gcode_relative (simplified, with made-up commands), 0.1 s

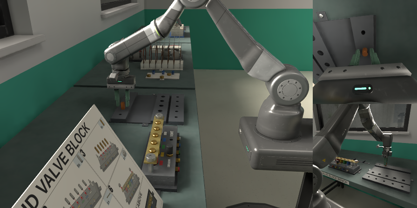R 659 -136 866, 0 0 -100, 100 -1 0, 29. Base. Camera 413 902 1316, 9 -91 -40, -100 -9 -1

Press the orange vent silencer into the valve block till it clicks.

G91 G1 X0.0 Y0.0 Z0.0 A0.0 B0.0 C0.0 S0.4
